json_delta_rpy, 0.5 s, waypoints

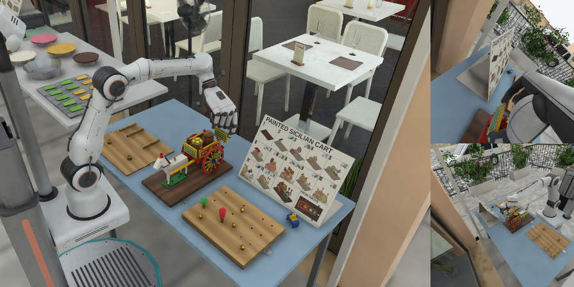R 658 -90 171, -8 0 -100, 14 -99 -1, 48, tips 21 18 177, 22 112 177, 9 64 89, -14 61 80, -31 59 72. Base. Camera -170 -1114 1048, 50 64 -59, 80 -59 3

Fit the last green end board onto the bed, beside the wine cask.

{"arm": {"position": {"x": -10.6, "y": 31.9, "z": -9.3}, "rotation": {"roll": 0.7, "pitch": 0.8, "yaw": 0.0}, "grip": 0.25, "thumb": {"thumb_x": 1.1, "thumb_y": 14.3, "thumb_z": -1.4}, "index": {"index_x": 0.4, "index_y": -12.8, "index_z": -0.9}, "middle": {"middle_x": 0.0, "middle_y": -0.6, "middle_z": 0.7}, "ring": {"ring_x": -0.2, "ring_y": 0.4, "ring_z": -0.5}, "little": {"little_x": 0.6, "little_y": -0.1, "little_z": 0.6}}}
